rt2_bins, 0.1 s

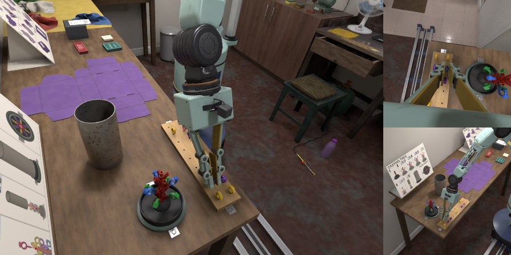R 758 -430 65, 43 0 -90, -1 -100 0, 10. Base. Camera 1030 -699 579, -61 42 -67, 49 87 8

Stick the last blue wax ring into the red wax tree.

0 128 126 133 128 134 128 255 128 128 128
